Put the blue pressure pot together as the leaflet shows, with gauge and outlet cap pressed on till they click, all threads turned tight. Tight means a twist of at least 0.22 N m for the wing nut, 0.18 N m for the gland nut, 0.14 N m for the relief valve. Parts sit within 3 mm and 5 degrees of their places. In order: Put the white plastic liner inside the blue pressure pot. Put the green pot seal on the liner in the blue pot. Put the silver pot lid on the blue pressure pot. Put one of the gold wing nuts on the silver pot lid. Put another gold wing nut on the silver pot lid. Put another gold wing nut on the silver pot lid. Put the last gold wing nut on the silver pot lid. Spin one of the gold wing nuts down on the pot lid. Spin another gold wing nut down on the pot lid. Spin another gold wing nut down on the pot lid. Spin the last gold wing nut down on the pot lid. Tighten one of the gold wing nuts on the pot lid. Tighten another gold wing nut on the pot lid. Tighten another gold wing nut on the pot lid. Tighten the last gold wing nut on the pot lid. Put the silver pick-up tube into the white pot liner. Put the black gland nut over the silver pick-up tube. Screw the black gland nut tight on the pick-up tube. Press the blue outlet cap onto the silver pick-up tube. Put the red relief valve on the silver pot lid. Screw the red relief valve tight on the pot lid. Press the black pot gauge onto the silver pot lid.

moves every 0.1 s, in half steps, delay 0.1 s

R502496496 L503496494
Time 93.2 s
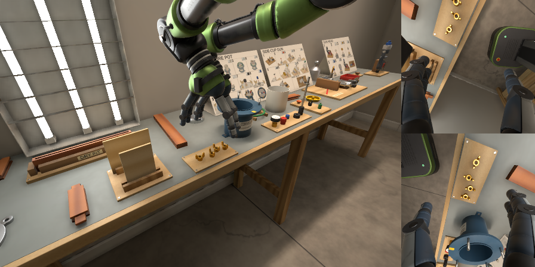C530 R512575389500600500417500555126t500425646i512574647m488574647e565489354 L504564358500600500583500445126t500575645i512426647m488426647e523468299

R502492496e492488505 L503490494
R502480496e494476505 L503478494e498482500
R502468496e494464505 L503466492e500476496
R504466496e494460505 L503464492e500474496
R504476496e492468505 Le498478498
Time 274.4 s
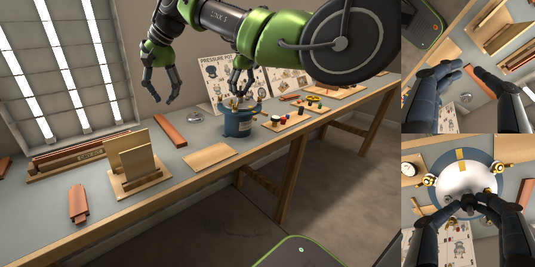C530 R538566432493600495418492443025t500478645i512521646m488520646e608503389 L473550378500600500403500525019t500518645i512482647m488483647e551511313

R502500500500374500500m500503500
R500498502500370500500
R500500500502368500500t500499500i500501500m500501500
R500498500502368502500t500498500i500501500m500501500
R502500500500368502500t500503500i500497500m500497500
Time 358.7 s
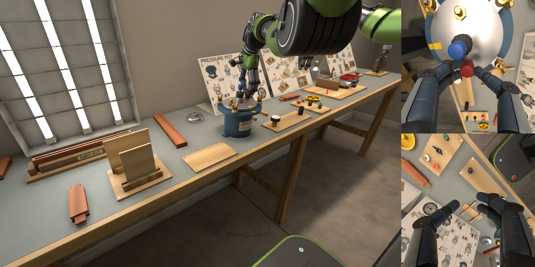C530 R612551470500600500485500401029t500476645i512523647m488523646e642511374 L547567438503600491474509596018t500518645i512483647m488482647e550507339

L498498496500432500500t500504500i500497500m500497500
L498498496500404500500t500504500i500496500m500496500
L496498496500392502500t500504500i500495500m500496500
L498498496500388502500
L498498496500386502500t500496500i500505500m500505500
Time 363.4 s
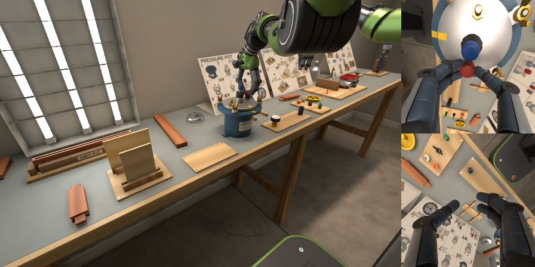C530 R612551470500600500485500401029t500476645i512523647m488523646e642511374 L547567438505599491446510584017t500518645i512484646m488484647e551507341

L500496500504534500500t500501500i500499500m500499500
L500496498502476500500t500502500i500498500m500498500
L498498496500430500500t500504500i500497500m500497500
L498498496500402500500t500504500i500496500m500496500
L496500496500390502500t500504500i500495500m500496500
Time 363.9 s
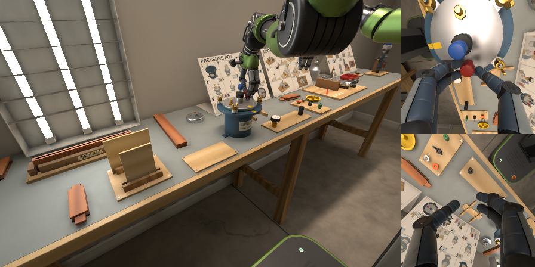C530 R613550470500600500485500401029t500476645i512523647m488523646e642511374 L547567438504600492461509592022t500520645i512481647m488481647e550507340

L498498496500388502500i500497500
L498498496500386502500t500496500i500505500m500506500
L498498496500386502500i500505500m500506500
L498498496500392502500t500495500i500505500m500506500
L498498496500422502500t500495500i500506500m500506499
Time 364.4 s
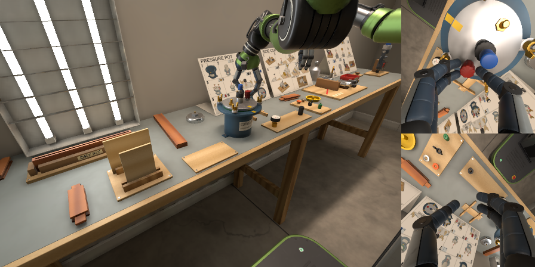C530 R613551470500600500485500401029t500476645i512523647m488523646e642511374 L547567437509600498404509527021t500520645i512482647m488482647e553504349

L500498496500462500500t500501500m500502499
L500498498498518500500t500497499i500503499m500505498
L500498500500566500500t500492497i500505497m500508497
L498498500500598500500t500490496i500506497m500508497
L500498500500612500500
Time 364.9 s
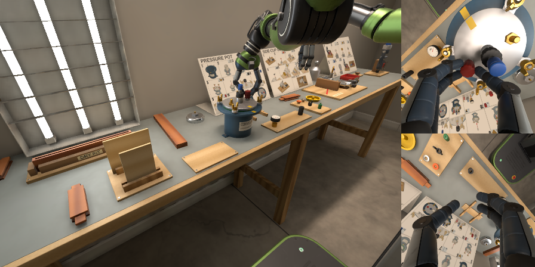C530 R613551470500600500485500401029t500476645i512523647m488523646e642511374 L547567438509600498403509524018t500519645i512484647m488484647e553505347

L500498500502616500500t500491497i500507498m500508498
L502498500502616500500t500490496i500508497m500509497
L502496500502616500500t500489496i500509497m500510497
L502496500504610500500t500491497i500507498m500508498
L502498500504578500500t500497499i500502499m500502499
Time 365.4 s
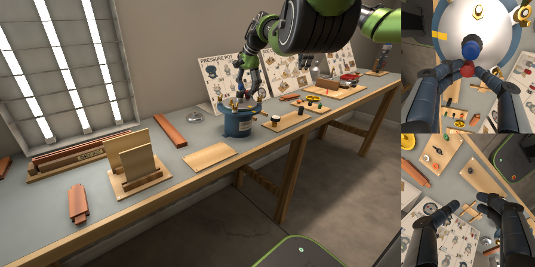C530 R613551470500600500485500401029t500476645i512523647m488523646e642511374 L547567438505599491446510584017t500518645i512484646m488484647e551507341

L500498500504534500500t500501500i500499500m500499500
L500498498502476500500t500502500i500498500m500498500
L498498496500430500500t500504500i500497500m500497500
L498498496500402500500t500504500i500496500m500496500
L498498496500392500500i500496500
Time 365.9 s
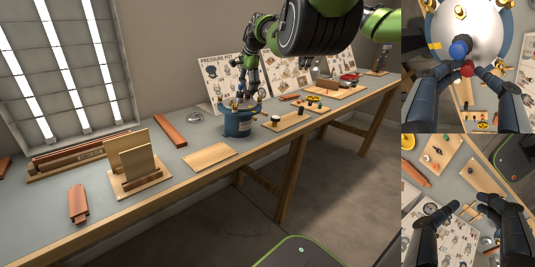C530 R613551470500600500485500401029t500476645i512523647m488523646e642511374 L547567438504600492460509591022t500521645i512482647m488482647e551507340

L498498496500388502500t500501500m500496500
L498498496500388502500t500496500i500505500m500506499
L498498496500388502500i500505500
L498498496500394502500i500505500
L498498496500422502500t500496500i500505500m500501500
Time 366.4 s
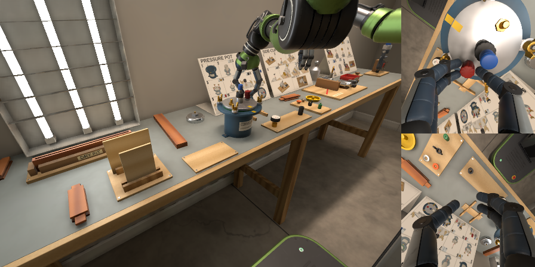C530 R613551470500600500485500401029t500476645i512523647m488523646e642511374 L547567437509600498404509528021t500520645i512482647m488482647e553504348

L498498496500460502500t500501500i500505500
L500498498500518500500t500498499i500502499m500503499
L500498500500566500500t500494497i500505497m500508497
L500498502500598500500t500488496i500509496m500511496
L500498502500612500500t500492497i500507497m500507498
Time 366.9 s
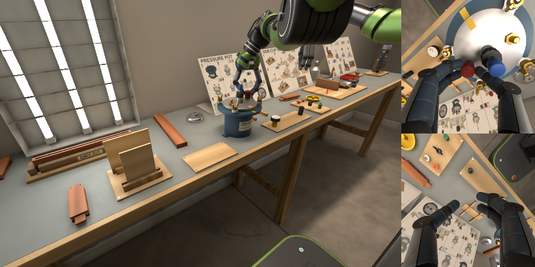C530 R613551470500600500485500401029t500476645i512523647m488523646e642511374 L547567437509600498402509518019t500519645i512484647m488483647e553504349

L500498502502614500500i500506498m500506498
L502498500502614500500t500492498i500507498
L502498500502614500500m500507498
L502496500502610500500t500494498i500505498m500505498
L502496500502578500500t500498499i500502499m500502499
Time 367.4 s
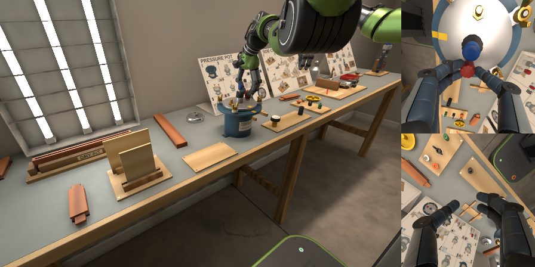C530 R612551470500600500485500401029t500476645i512523647m488523646e642511374 L547567438504600491453510588017t500519645i512485646m488484646e551507340

L502496500502542500500t500501500i500499500m500499500
L502496500502516500500t500502500i500498500m500498500
Lt500503500i500497500m500497500
Lt500503500i500497500m500497500
Lt500501500
